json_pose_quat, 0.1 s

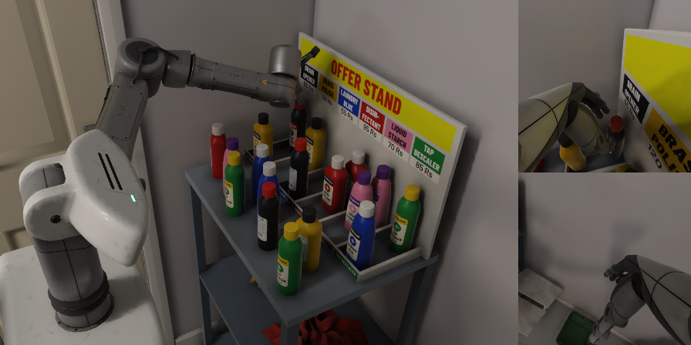R 488 -464 436, 0 0 -100, 100 0 0, 104, tips 9 -10 133, 25 112 135, 7 113 135, -11 113 131. L 724 633 206, 52 6 -85, 12 -99 0, 46, tips 13 -19 134, 26 -82 135, 7 -82 135, -11 -44 70. Base. Camera 68 -439 826, 37 73 -58, 89 -45 0
{"right": {"position": [0.488, -0.464, 0.436], "rotation": [0.001, -0.707, -0.707, 0.000], "gripper": 0.104, "thumb": [0.009, -0.010, 0.133], "index": [0.025, 0.112, 0.135], "middle": [0.007, 0.113, 0.135], "ring": [-0.011, 0.113, 0.131]}, "left": {"position": [0.724, 0.633, 0.206], "rotation": [0.015, -0.961, -0.056, -0.271], "gripper": 0.046, "thumb": [0.013, -0.019, 0.134], "index": [0.026, -0.082, 0.135], "middle": [0.007, -0.082, 0.135], "ring": [-0.011, -0.044, 0.070]}, "base": [0.000, 0.000, 0.000]}

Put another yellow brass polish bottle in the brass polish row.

{"right": {"position": [0.489, -0.464, 0.436]}, "left": {"position": [0.727, 0.646, 0.203], "rotation": [0.017, -0.959, -0.065, -0.274], "gripper": 0.047, "thumb": [0.014, -0.019, 0.134], "index": [0.026, -0.083, 0.135], "ring": [-0.011, -0.044, 0.071]}}
